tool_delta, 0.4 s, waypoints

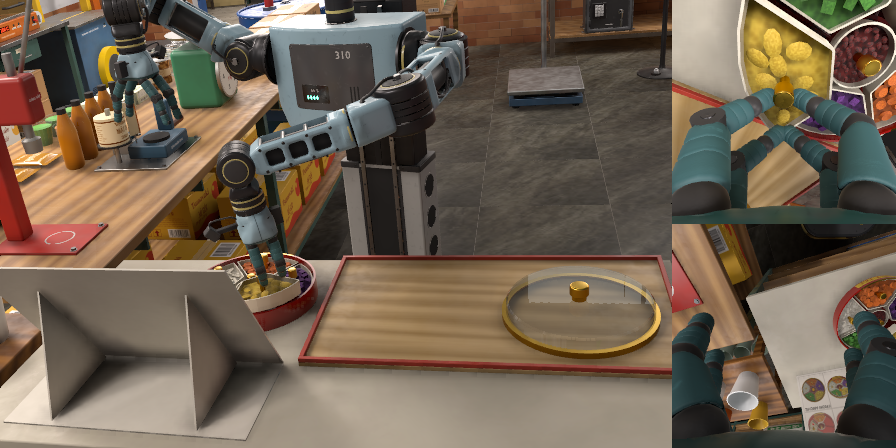R -445 421 1561, 0 100 0, 88 0 -47, 112, tips 19 -66 131, 19 66 131, -19 66 131, -19 -66 131. L -195 657 1250, 12 99 3, -26 0 97, 9, tips 19 12 129, 19 -13 130, -19 -5 130, -19 5 130. Base. Camera 751, -5 42 91, 99 12 0

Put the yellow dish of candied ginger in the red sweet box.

R500500500500500500500 L504500530500500501491t500478489i500536475m500532476r500468476 B500500500
